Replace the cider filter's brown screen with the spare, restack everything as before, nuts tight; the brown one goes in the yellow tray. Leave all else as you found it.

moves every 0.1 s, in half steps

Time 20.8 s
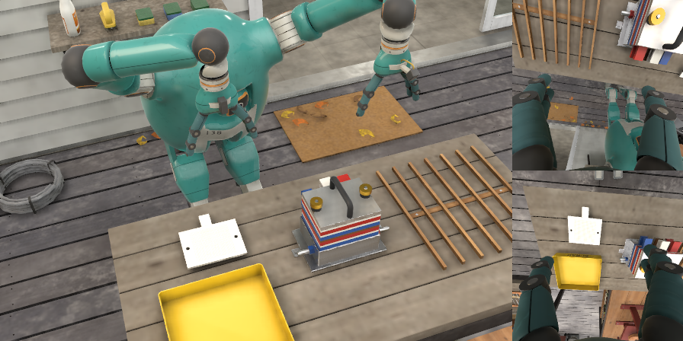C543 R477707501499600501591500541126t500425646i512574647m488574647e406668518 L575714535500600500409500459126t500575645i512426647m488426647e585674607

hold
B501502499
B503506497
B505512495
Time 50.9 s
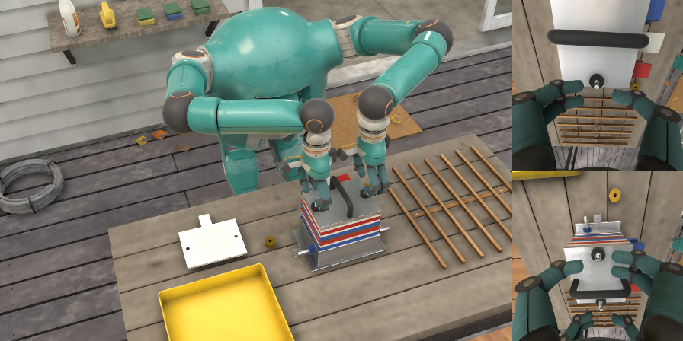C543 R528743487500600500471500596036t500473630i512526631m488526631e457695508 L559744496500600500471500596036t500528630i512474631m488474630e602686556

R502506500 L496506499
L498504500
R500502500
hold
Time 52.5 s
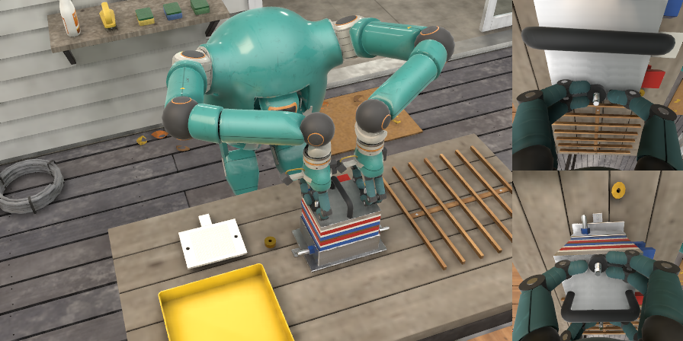C543 R529751487500600500470500596022t500479630i512518630m488518630e456698507 L558752496500600500471500596021t500521629i512483630m488483630e603690555

R500504500500500500500t500504500i500496500m500496500 Lt500496500m500503500
R500500500t500504500 L500500500t500501500i500500501m500501500
R500492498t500500499i500500499m500499500 L500492500t500500499i500502499m500501499
R500484498t500502498i500499499m500498499 L500484500t500498498i500503498m500502498
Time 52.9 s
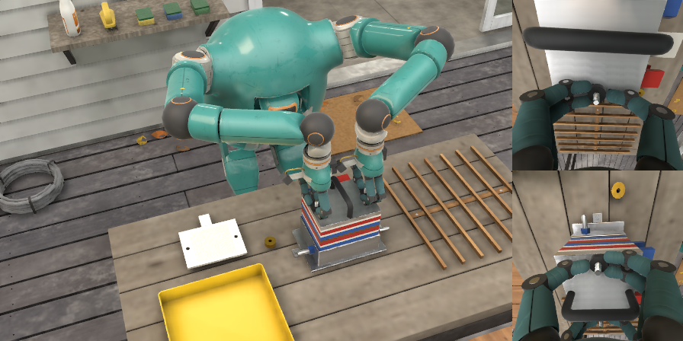C543 R529751487500600500470500596018t500481630i512516631m488516631e456697508 L558752496500600500471500596019t500520630i512484631m488484631e603689555

R500480500 L500480500m500502499
R500476502t500504498i500497499m500497498 L500476500t500496499i500503499m500503500
R500470500t500503499 L500470500t500497499
R500468500m500497499 L500468500t500498500m500502500e493480505
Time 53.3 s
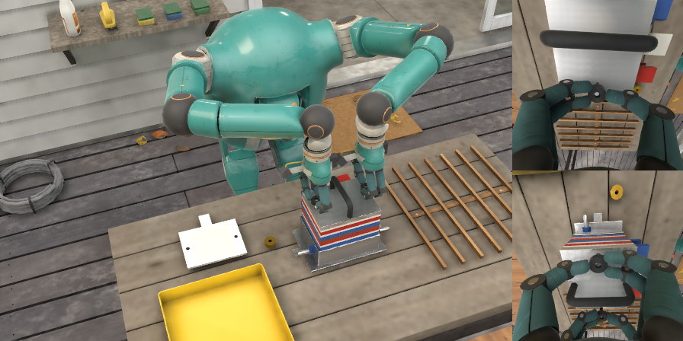C543 R529745487500600500470501596017t500481629i512516630m488516630e457695508 L558746496500600500471500596017t500519629i512485631m488484631e603687556

R500476500 L500476500i500502499m500502499
R500484500 L500486500
L500494500
hold
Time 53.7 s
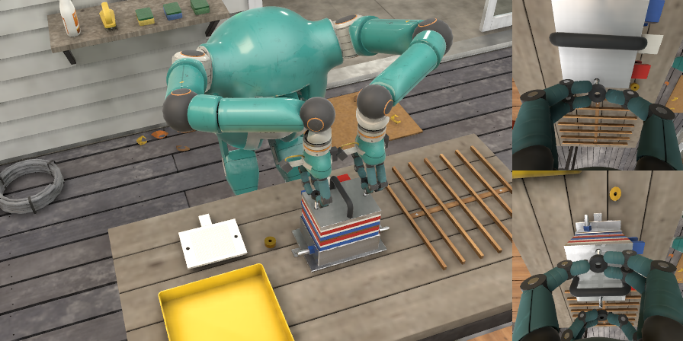C543 R529742487500600500470500596017t500481629i512516630m488516631e457693509 L558743496500600500471500596017t500519629i512485631m488484631e602685556

R500500500
hold
R497500495 L505500497
R489500485 L516500491
R476498468 L535500479
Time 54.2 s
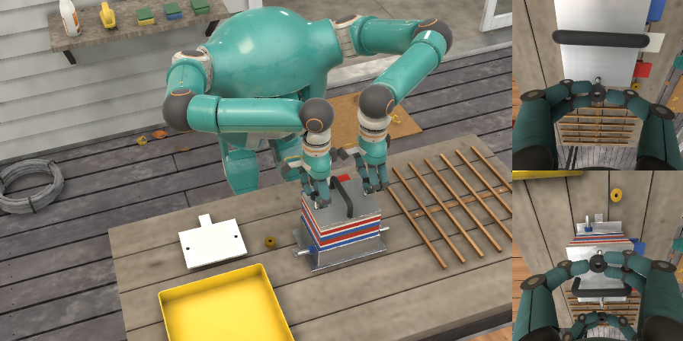C543 R528742486500600500470501595017t500481629i512516630m488516631e456693509 L560742495500600500471500596017t500519629i512485631m488484631e602685556

R462498449 L557498463
R451502434 L578498451
R444510427500500502500 L590502444
R448530436 L585516447
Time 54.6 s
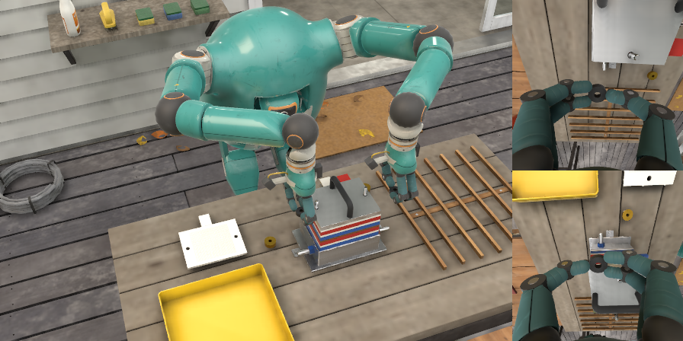C543 R518742473500600500470500595017t500481629i512516630m488516631e452695508 L576742485500600501471499596017t500519629i512485631m488484631e602689554

R461556453 L570542458
R474582470 L549572472t500497499i500503499
R485600483 L528598484t500496499i500504499m500503499
R491610492 L514614491e511546494
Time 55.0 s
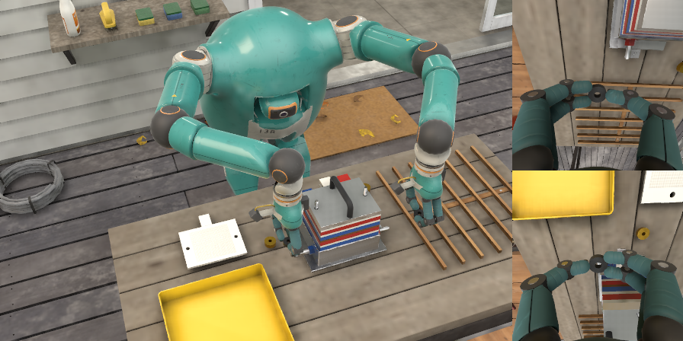C543 R512759465500600500470500596017t500481629i512516630m488516631e449704506 L587757478500600501471499596017t500519630i512485631m488484631e602699551

R495614495 L511620496
R495604495 L509610498498500500500i500503498
R495588497 L507598497t500497498
R496562499t500501500i500499500m500498499 L505572497t500499499i500502499m500502499
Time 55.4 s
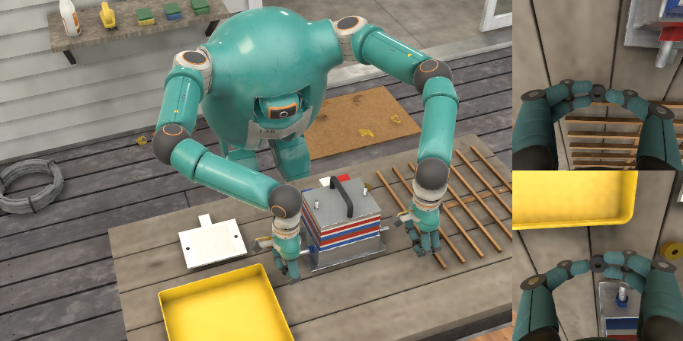C543 R510781464500600500470500596017t500481629i512516630m488516631e448715505 L589781478500600500471500596017t500519630i512485631m488484631e604710550

R498536500t500500499i500499500m500499500 L502544498t500500501i500500501m500501500
R500518500t500498500i500502500m500502500 L500520500t500501500i500498500m500498500
Rt500497500i500503500m500503500 Lt500503500i500497500m500497500
R500496500t500496500i500505500m500505500 L500494500500498500500t500504500i500496500m500495500
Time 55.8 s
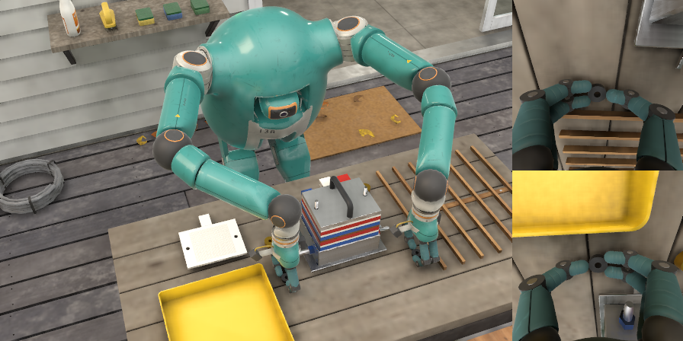C543 R510787464500600500471500596021t500479629i512517630m488517631e448718505 L589788477500600500471500596020t500520630i512484631m488483631e604714549

R500484500t500493500i500508500m500509500 L500486500t500508500i500491500m500492500
R500470500t500495500i500507500 L500470500500500500500t500506500i500491500m500492500
R500456500 L500454502i500493499
R500452500 L500454502t500501499
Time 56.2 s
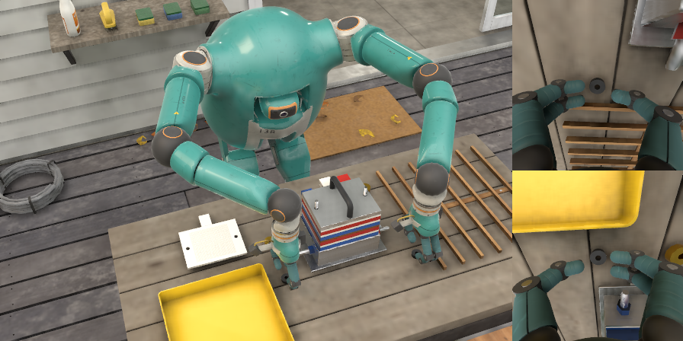C543 R510781464500600499470501596034t500473629i512525630m488525631e447715505 L590781478500600500470500595035t500527630i512475631m488475631e604710550

R500464500 L500466500
R500480500i500501500 L500480498
hold
hold
